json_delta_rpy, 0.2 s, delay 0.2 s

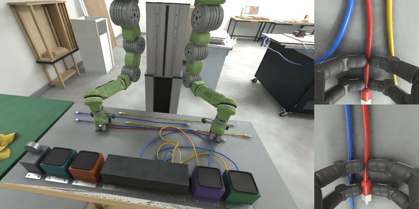R 320 -309 -1, -17 -1 -98, 98 3 -17, 0, tips 19 -9 131, 18 8 131, -18 12 129, -18 -13 130. L 309 334 -1, -9 2 -100, -96 25 9, 0, tips 18 9 131, 18 -8 131, -18 -8 131, -18 8 131. Base. Camera 899 58 662, -79 -8 -61, -12 99 3

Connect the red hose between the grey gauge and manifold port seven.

{"right": {"position": {"x": -0.2, "y": 4.3, "z": 15.1}}, "left": {"position": {"x": -1.1, "y": -4.2, "z": 15.0}, "thumb": {"thumb_x": -0.1, "thumb_y": 6.3, "thumb_z": 5.4}, "index": {"index_x": 0.0, "index_y": -8.2, "index_z": 8.5}, "middle": {"middle_x": 0.0, "middle_y": -7.7, "middle_z": 7.8}, "ring": {"ring_x": 0.0, "ring_y": 8.6, "ring_z": 8.7}}}
